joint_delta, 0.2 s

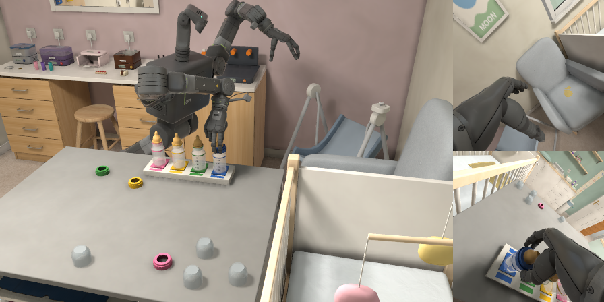R joints 135 41 -119 126 89 -103 148, 413 -241 136, 0 0 -100, 32 -95 0, 51, tips 8 13 124, 25 78 125, 6 81 125, -10 43 56, -22 42 51. L joints 19 129 27 126 102 -67 63, 401 288 346, 17 4 -98, -96 -20 -17, 96, tips 15 12 123, 21 -106 124, 4 -106 125, -13 -107 122, -28 -104 102. Torso joints 185. Base. Camera 1199 -1352 848, -50 73 -47, 83 56 -2

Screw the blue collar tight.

R553510500486535488457519t504488500i499511500m500512500r500497503l501498505 L499500499501499501501500 B500500500
